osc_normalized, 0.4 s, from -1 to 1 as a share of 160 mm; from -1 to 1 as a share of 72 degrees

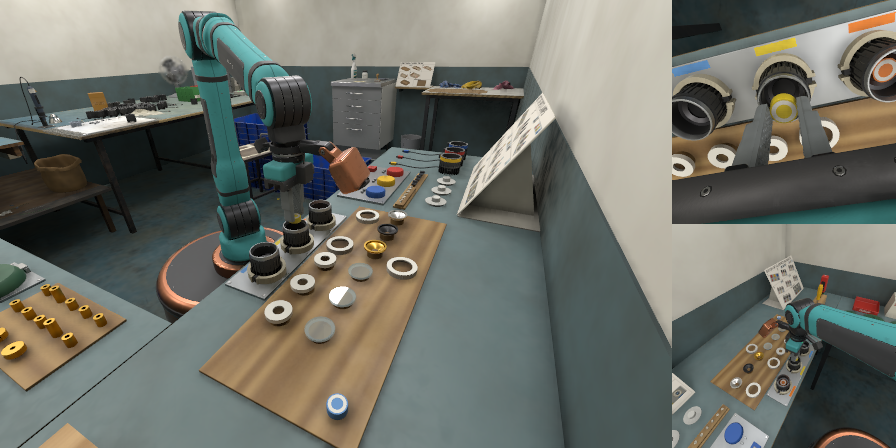R 407 -409 85, 0 1 -100, 33 95 0, 25. Camera 585 -986 391, -13 86 -49, 99 14 -2

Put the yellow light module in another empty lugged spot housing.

[-0.004, -0.001, -0.069, 0.000, 0.000, 0.000, 0.72]
